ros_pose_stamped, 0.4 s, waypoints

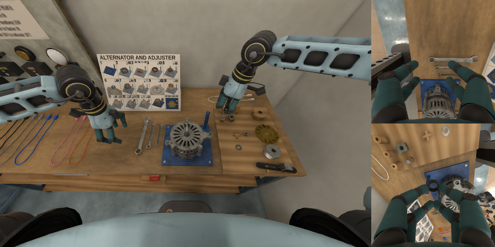R 472 -144 208, 5 16 -99, -96 27 0, 17, tips 18 -16 131, 19 18 131, -19 7 130, -19 -5 130. L 379 259 164, 0 0 -100, 100 0 0, 55, tips 19 35 132, 19 -36 131, -19 -35 131, -19 35 131. Base. Head 0 54. Camera 126 1 577, 58 0 -81, 0 -100 0
right_pose: {position: {x: 0.4719, y: -0.1441, z: 0.2084}, orientation: {x: -0.603, y: 0.793, z: 0.050, w: 0.068}}
right_gripper: {position: 0.0175}
right_thumb: {thumb_x: 0.0184, thumb_y: -0.0158, thumb_z: 0.1306}
right_index: {index_x: 0.0186, index_y: 0.0179, index_z: 0.1308}
right_middle: {middle_x: -0.0186, middle_y: 0.0066, middle_z: 0.1303}
right_ring: {ring_x: -0.0186, ring_y: -0.0051, ring_z: 0.1302}
left_pose: {position: {x: 0.3792, y: 0.2591, z: 0.1635}, orientation: {x: 0.708, y: 0.706, z: 0.002, w: 0.001}}
left_gripper: {position: 0.0548}
left_thumb: {thumb_x: 0.0187, thumb_y: 0.0355, thumb_z: 0.1315}
left_index: {index_x: 0.0186, index_y: -0.0356, index_z: 0.1313}
left_middle: {middle_x: -0.0186, middle_y: -0.0352, middle_z: 0.1311}
left_ring: {ring_x: -0.0186, ring_y: 0.0346, ring_z: 0.1311}
base: {forward: 0.0000, left: 0.0000, turn_left: 0.000}
head: {pan: 0.001, tilt: 0.950}

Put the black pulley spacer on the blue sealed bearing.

right_pose: {position: {x: 0.4065, y: 0.0149, z: 0.1954}, orientation: {x: -0.606, y: 0.791, z: 0.057, w: 0.063}}
right_gripper: {position: 0.0034}
right_thumb: {thumb_x: 0.0184, thumb_y: -0.0091, thumb_z: 0.1284}
right_index: {index_x: 0.0186, index_y: 0.0066, index_z: 0.1269}
right_middle: {middle_x: -0.0186, middle_y: -0.0019, middle_z: 0.1263}
right_ring: {ring_x: -0.0186, ring_y: 0.0041, ring_z: 0.1256}
left_pose: {position: {x: 0.3791, y: 0.2600, z: 0.1633}, orientation: {x: 0.708, y: 0.706, z: 0.002, w: 0.002}}
left_gripper: {position: 0.0546}
left_thumb: {thumb_x: 0.0187, thumb_y: 0.0361, thumb_z: 0.1314}
left_index: {index_x: 0.0186, index_y: -0.0355, index_z: 0.1314}
left_middle: {middle_x: -0.0186, middle_y: -0.0351, middle_z: 0.1313}
left_ring: {ring_x: -0.0186, ring_y: 0.0343, ring_z: 0.1312}
base: {forward: -0.0001, left: 0.0001, turn_left: 0.000}
head: {pan: 0.000, tilt: 0.950}
